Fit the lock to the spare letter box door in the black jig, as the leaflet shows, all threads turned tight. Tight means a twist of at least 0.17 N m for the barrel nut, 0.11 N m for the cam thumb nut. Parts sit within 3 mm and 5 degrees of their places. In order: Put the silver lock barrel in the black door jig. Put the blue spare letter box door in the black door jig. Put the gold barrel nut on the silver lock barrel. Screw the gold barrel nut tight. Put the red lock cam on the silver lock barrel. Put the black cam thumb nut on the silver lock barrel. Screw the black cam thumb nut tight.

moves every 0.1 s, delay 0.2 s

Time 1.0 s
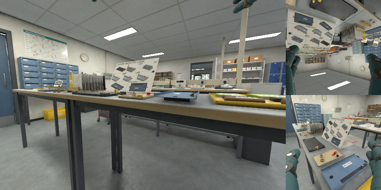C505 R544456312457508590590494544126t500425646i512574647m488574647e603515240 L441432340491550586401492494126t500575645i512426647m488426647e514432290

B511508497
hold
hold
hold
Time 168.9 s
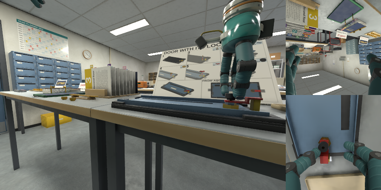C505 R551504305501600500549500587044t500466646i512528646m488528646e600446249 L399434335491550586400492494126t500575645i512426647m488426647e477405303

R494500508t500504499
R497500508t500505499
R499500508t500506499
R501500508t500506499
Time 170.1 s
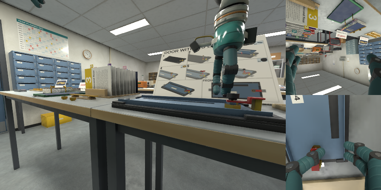C505 R552504312500600500550500587035t500476645i512528646m488528646e596446253 L399434336491550586400492495126t500575645i512426647m488426647e477405303

R504500496
Rt500495501
R500501499t500494501
hold
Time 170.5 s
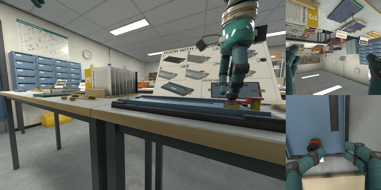C505 R554504310500600500550500587035t500476644i512528646m488528646e599446251 L399434336491550586400492495126t500575645i512426647m488426647e477405303

Rt500493502
R501501497t500493502
R502501494t500492502
R500501491
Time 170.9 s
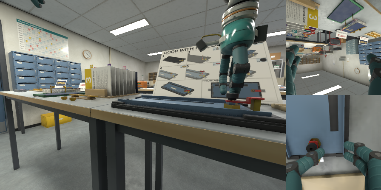C505 R555504310500600500550500587036t500474644i512528646m488528646e599446251 L399434336491550586400492495126t500575645i512426647m488426647e477405303

R498500491t500492501
R495500492t500491501
R493500494
R492500496t500493501
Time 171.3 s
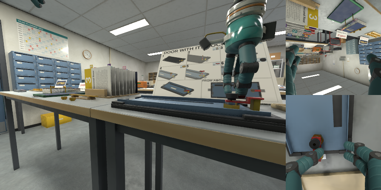C505 R555504307501600500550500587038t500472645i512528646m488528646e600446249 L399433335491550586400492495126t500575645i512426647m488426647e477405303

R491500497t500496501
R490500500t500499501
R491500502t500501500
R492500503t500505499
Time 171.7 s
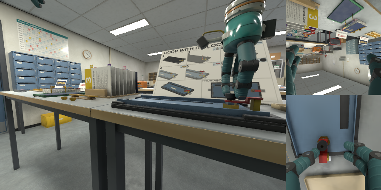C505 R552504305501600500549500587046t500465646i512528646m488528646e600446249 L399434335491550586400492495126t500575645i512426647m488426647e477405303

R493500505t500506499
R495500507t500507499
R497500508t500507499
R499500508t500507499
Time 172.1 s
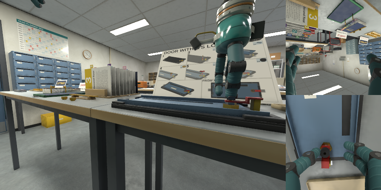C505 R549504307500600500550500587044t500467646i512528646m488528646e598446251 L399434335491550586400492494126t500575645i512426647m488426647e477405303

R501500509t500507499
R504500508
R507500507t500507498
R509500505t500507498
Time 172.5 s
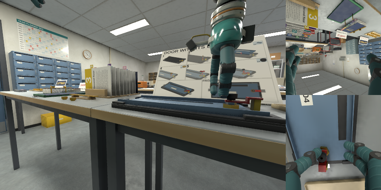C505 R548504310500600500550500587042t500469646i512528646m488528646e596446253 L399434335491550586400492494126t500575645i512426647m488426647e477405303

R509501502
R510501500
R511501498t500500501e505498495
R510501495t500498501e507498493
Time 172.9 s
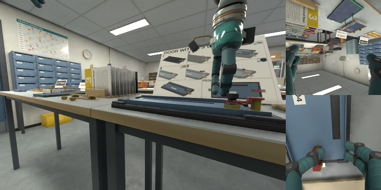C505 R551504312500600500550500587034t500476644i512528646m488528646e596447253 L399434336491550586400492495126t500575645i512426647m488426647e477405303

R507500494t500496501e507498493
R505500493t500495501
R504501492t500493501
R502501492t500493501
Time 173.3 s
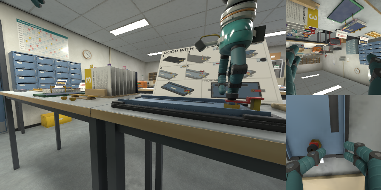C505 R554504310500600500550500587034t500476644i512528646m488528646e599446250 L399433336491550586400492495126t500575645i512426647m488426647e477405303

R499500492t500492502
R496500492t500492502
R493500493t500492502
R491500496t500492501
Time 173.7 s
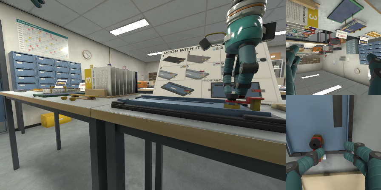C505 R555504307501600500550500587036t500474645i512528646m488528646e600446249 L399434335491550586400492495126t500575645i512426647m488426647e477405303

R490500498
R490500500
R490500502t500499500
R491500504t500502500
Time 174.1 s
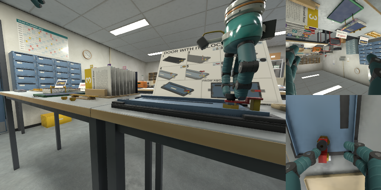C505 R552505305501600500549500587044t500466646i512528646m488528646e600445249 L399434335491550586400492494126t500575645i512426647m488426647e477405303

R493500506t500503500
R495500507t500504500
R496500508t500506499
R498500508t500507499
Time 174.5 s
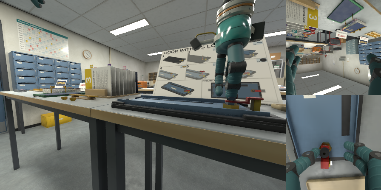C505 R549505307501600500550500587045t500465646i512528646m488528646e598446251 L399434335491550586400492494126t500575645i512426647m488426647e477405303

R501500508t500507499
R504500507t500507499
R506500506
R509500505t500507498
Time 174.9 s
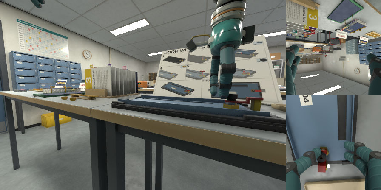C505 R548505311500600500550500587042t500468646i512528646m488528646e595446253 L399434335491550586400492494126t500575645i512426647m488426647e477405303

R510500503t500506499
R511501500t500504499
R512501497
R508500496t500499500
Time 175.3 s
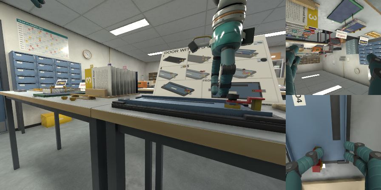C505 R550504312500600500550500587036t500474645i512528646m488528646e596447253 L399434336491550586400492495126t500575645i512426647m488426647e477405303

R503500498
Rt500496501
Rt500495501
Rt500495501
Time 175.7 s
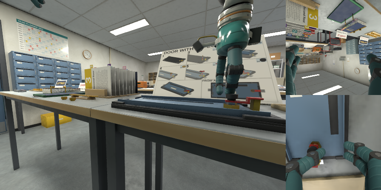C505 R553504312500600500550500587034t500476644i512528646m488528646e597447252 L399434335491550586400492495126t500575645i512426647m488426647e477405303

R501501498t500494501
R502501496t500494501
R503501495t500493501
R504501495
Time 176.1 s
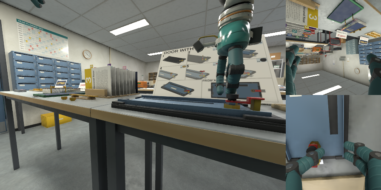C505 R553504311500600500550500587036t500475645i512528646m488528646e598447252 L399434336491550586400492495126t500575645i512426647m488426647e477405303

R503501494t500492502
R501501493t500491502
R500500492e503495495
R498500493t500490502
